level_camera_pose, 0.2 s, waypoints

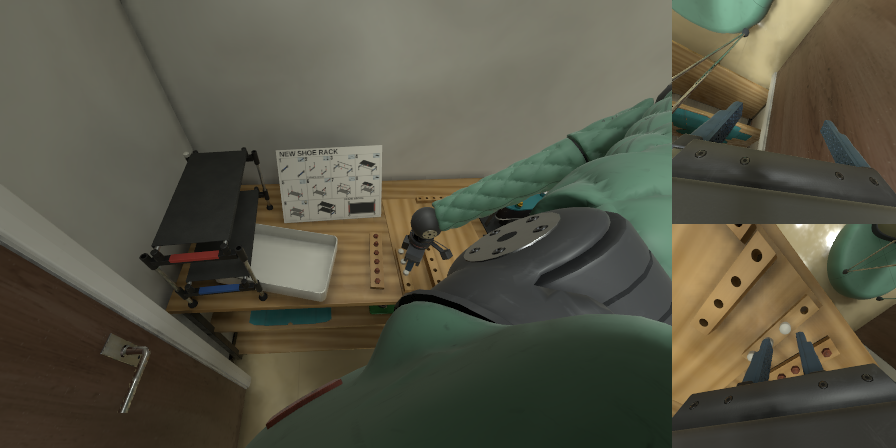R 252 759 466, 0 100 0, -46 0 -89, 34. L -301 958 -182, -25 87 42, -90 -5 -44, 110. Base. Head -38 50. Camera 1655, 0 77 64, 100 0 0
R563690367500600500454500411034 L425740204475587542410495456110 B500500500 E500500

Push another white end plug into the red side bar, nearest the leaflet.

R563691367500600500454500411034 E501500
